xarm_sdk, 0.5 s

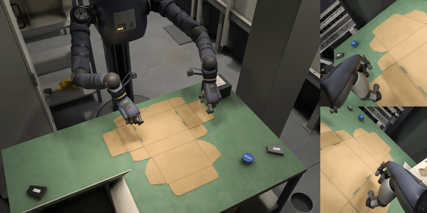R 662 -181 102, -13 8 -99, 95 28 -10, 29, tips 16 16 109, 16 77 108, 6 44 74, -10 40 66, -22 39 60. L 729 158 90, -16 -12 -98, -98 9 15, 29, tips 16 -16 109, 16 -76 107, 6 -44 74, -10 -40 66, -21 -39 60. Base. Camera 1567 -478 1150, -63 30 -71, 43 90 0
right.set_servo_cartesian([662.1, -180.9, 101.6, -174.1, -6.3, 105.7])
right.set_gripper_position(259)
right.move_thumb(15.7, 15.8, 108.8)
right.move_index(16.0, 76.5, 107.7)
right.move_middle(6.2, 43.7, 74.2)
right.move_ring(-10.1, 39.7, 66.4)
right.move_little(-21.7, 39.2, 59.6)
left.set_servo_cartesian([728.7, 157.7, 90.4, 171.4, -7.4, -94.1])
left.set_gripper_position(258)
left.move_thumb(15.7, -15.8, 108.9)
left.move_index(16.1, -76.3, 107.5)
left.move_middle(6.2, -43.7, 74.2)
left.move_ring(-10.1, -39.8, 66.1)
left.move_little(-21.3, -38.6, 59.8)
base.move(0.0, 0.0, 0.0)

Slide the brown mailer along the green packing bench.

right.set_servo_cartesian([739.5, -265.3, 72.3, -170.8, -7.8, 93.7])
right.set_gripper_position(171)
right.move_thumb(15.7, 16.9, 108.2)
right.move_index(16.5, 75.3, 107.1)
right.move_middle(6.2, 43.2, 74.9)
right.move_ring(-10.0, 40.4, 66.7)
right.move_little(-21.0, 39.2, 60.2)
left.set_servo_cartesian([746.8, 156.7, 71.8, 170.9, -8.2, -94.1])
left.set_gripper_position(179)
left.move_thumb(15.7, -14.9, 109.6)
left.move_index(16.6, -75.1, 107.0)
left.move_middle(6.2, -42.6, 74.3)
left.move_ring(-10.0, -40.5, 66.6)
left.move_little(-20.6, -39.3, 59.4)
